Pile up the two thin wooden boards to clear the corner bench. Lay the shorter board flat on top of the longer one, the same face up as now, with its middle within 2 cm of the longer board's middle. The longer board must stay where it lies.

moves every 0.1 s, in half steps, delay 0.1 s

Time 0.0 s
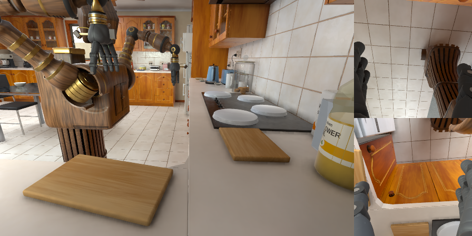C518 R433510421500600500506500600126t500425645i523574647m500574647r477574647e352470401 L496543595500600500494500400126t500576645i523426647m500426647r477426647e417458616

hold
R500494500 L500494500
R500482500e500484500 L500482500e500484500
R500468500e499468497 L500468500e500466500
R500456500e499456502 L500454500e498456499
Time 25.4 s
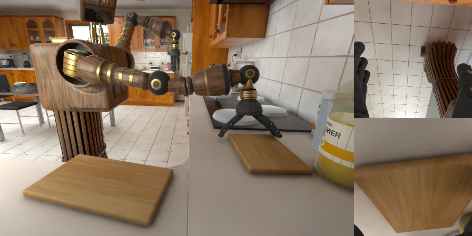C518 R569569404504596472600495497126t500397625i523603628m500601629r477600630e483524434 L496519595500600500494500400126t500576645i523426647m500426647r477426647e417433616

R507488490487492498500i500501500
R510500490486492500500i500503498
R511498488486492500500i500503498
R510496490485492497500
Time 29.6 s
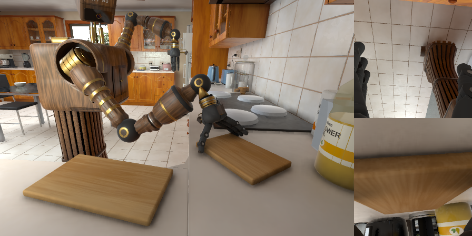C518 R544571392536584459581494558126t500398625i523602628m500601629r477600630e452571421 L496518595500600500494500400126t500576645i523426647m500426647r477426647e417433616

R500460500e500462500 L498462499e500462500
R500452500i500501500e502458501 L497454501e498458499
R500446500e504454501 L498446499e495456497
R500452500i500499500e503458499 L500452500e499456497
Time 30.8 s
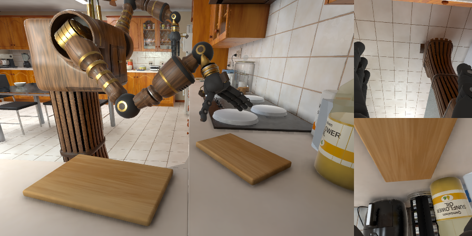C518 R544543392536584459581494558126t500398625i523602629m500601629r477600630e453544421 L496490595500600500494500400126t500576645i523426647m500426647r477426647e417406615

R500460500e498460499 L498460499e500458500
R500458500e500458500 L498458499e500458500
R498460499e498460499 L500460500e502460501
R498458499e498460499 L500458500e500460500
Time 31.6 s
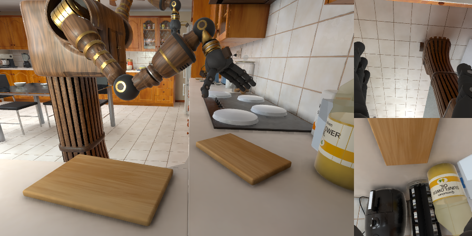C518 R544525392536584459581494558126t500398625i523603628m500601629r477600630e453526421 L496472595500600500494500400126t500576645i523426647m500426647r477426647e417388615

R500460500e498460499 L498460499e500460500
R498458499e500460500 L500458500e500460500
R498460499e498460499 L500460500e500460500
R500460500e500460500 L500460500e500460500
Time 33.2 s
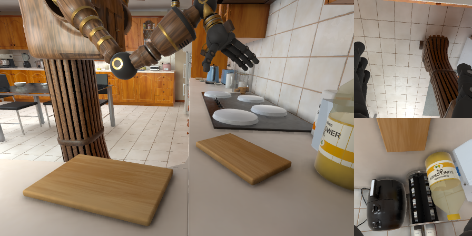C518 R544509392536584459581494558126t500398625i523603628m500601629r477600630e452508422 L496455595500600500494500400126t500576645i523426647m500426647r477426647e417369616

R498570503512502508500
R498584503517502514500
R497586505524502519500
R497584505527504521500
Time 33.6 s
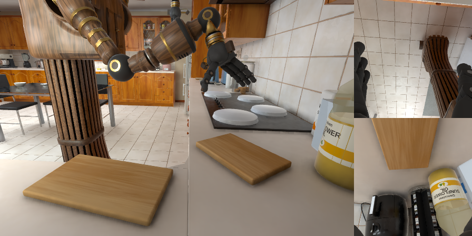C518 R543525393528590467582495557126t500398625i523603628m500601629r477600630e450509421 L496455595500600500494500400126t500576645i523426647m500426647r477426647e417369616

R498578503528504519500
R498578503528504519500
R498580503527504521500
R498586503525504520500
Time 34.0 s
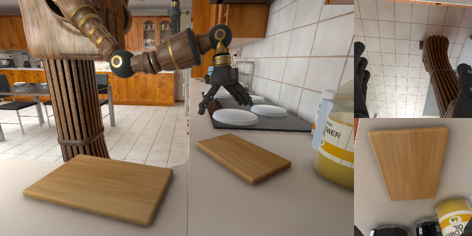C518 R542543395512598486585497553126t500398625i523603628m500601629r477600630e453506419 L496455595500600500494500400126t500576645i523426647m500426647r477426647e417369616

R497592505521504515500
R495588504515502510500
R496574502
R499554502502500501500
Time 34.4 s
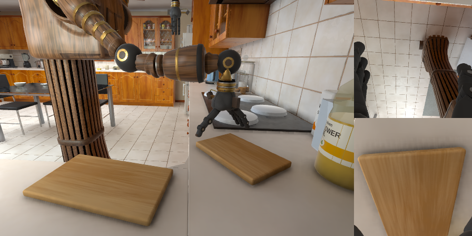C518 R541563396501600500586499551126t500398625i523603628m500601629r477600630e458501419 L496455595500600500494500400126t500576645i523426647m500426647r477426647e417369616

R499542502
R500530500
R500524500
R500512500
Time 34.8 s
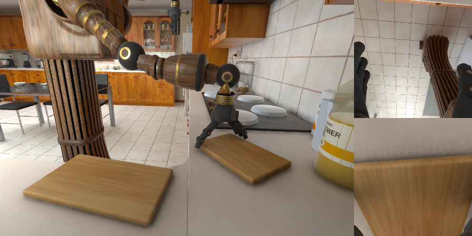C518 R541572396500600500586499551126t500398625i523603628m500601629r477600630e460499420 L496455595500600500494500400126t500576645i523426647m500426647r477426647e417369616

hold
hold
hold
R498500499t500508508i500490506m500490506r500490506
R500502500501502498500t500512511i500486509m500487509r500487509
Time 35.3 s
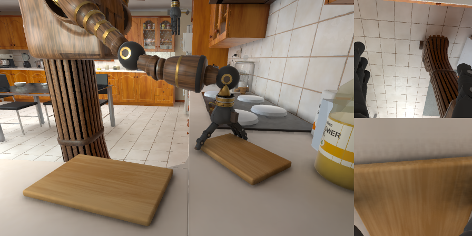C518 R541573396501600500586499551126t500398625i523602629m500601630r477600630e460499420 L496455595500600500494500400126t500576645i523426647m500426647r477426647e417369616

R500502500t500512510i500487508m500487508r500487508
R498502499500500500500t500504503i500497502m500501499r500501499
Rt500512507i500498501m500497501r500497501
Rt500523513i500491505m500490506r500490506
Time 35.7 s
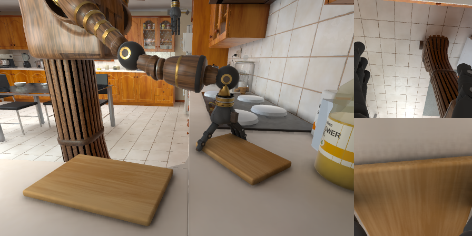C518 R542573396501600500586499551126t500403630i523594634m500594634r477594634e460499420 L496455595500600500494500400126t500576645i523426647m500426647r477426647e417369616

Rt500533516i500484509m500483510r500482510
R500502500t500531515i500484509
Rt500531514i500484509m500483509r500482509
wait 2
R497502498500498500500
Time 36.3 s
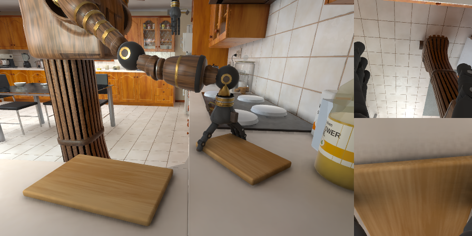C518 R541573396501600500586499550126t500405632i523593635m500593635r477592635e460499420 L496455595500600500494500400126t500576645i523426647m500426647r477426647e417369616

R493500495500496500500
R487500491500490500500
R483500486500486500500
R476500481500482500500
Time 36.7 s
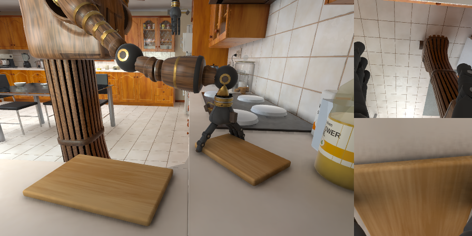C518 R540573395501600500584499555126t500406632i523593634m500593635r477593634e458501419 L496455595500600500494500400126t500576645i523426647m500426647r477426647e417369616

R471500478500478500500
R469502474500472500500
R468502473502468501500
R467500470502466501500
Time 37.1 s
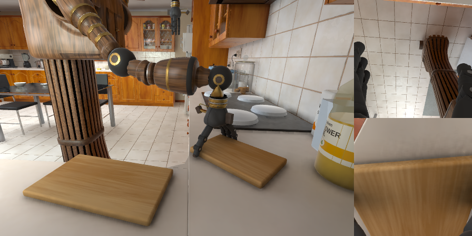C518 R534573390501600500572499569126t500406632i523593634m500593634r477593634e453504416 L496455595500600500494500400126t500576645i523426647m500426647r477426647e417369616

R468502468500466500500
R469502464500464500500t500529514i500483509m500482509r500482510
R469502467500464500500
R471502465500464500500
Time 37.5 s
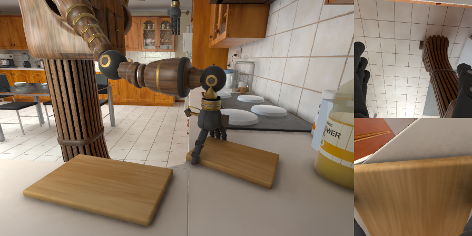C518 R527572383501600501552499585126t500406632i523593634m500593635r477593635e446507411 L496455595500600500494500400126t500576645i523426647m500426647r477426647e417369616

R473502465500464500500
R476502464500466500500
R476502464499466502500
R477500462499464502500
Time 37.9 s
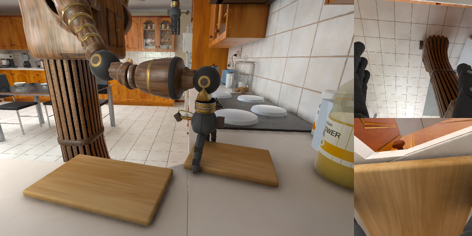C518 R522572375501600501528498596126t500405631i523592635m500592635r477592635e441507405 L496455595500600500494500400126t500576645i523426647m500426647r477426647e417369616

R478500461499464502500
R480498462499464502500
R483496461499466502500
R486496464499468502500
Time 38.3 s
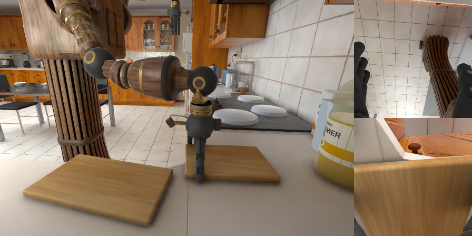C518 R517572367500600501502499600126t500405631i523592635m500592635r477592635e439505401 L496455595500600500494500400126t500576645i523426647m500426647r477426647e417369616

R487494467498470503500
R488492472498474503500
R490490476499478504500t500529513i500486507
R492488480498484506500
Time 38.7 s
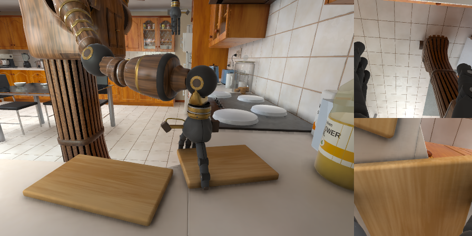C518 R514572360497600501481499598126t500406632i523591636m500591636r477591636e439503398 L496455595500600500494500400126t500576645i523426647m500426647r477426647e417369616

R491484484497488508500
R485484490497494508500
R478484492497498508500
R468484493497500505500
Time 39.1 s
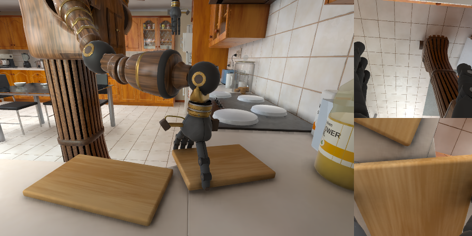C518 R512569357491600499474498596126t500407633i523590636m500590636r477591636e441501397 L496455595500600500494500400126t500576645i523426647m500426647r477426647e417369616

R462486491498500503500t500527512r500482508
R455498488t500530511i500486506m500487506r500485506
R451508486500500500500m500493503r500490504
R456514489501500498500t500510504i500497501m500499500r500497501
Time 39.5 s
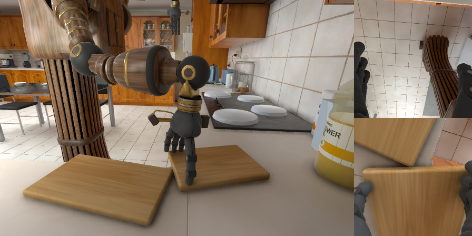C518 R504566354490599497473500596125t500432644i523575643m500574644r477577643e434502393 L496455595500600500494500400126t500576645i523426647m500426647r477426647e417369616

R461518493t500498500i500504498m500505498r500502499
R469520496504502501500t500489497i500509497m500509496r500506498
R481520496504502501500t500491498i500504500m500504500r500501501
Rt500492498i500503500m500502500r500501501
